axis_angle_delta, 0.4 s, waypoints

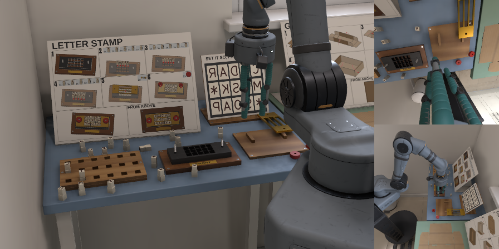R 366 -329 131, 2 0 -100, -26 -97 0, 42. Base. Camera -56 813 658, 43 -80 -43, -89 -46 -2

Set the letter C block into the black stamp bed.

position: 12.9 7.9 -1.6; rotation: 0.02 -0.08 -1.00 10.8; gripper: 2.6
base: 0.0 0.0 0.0
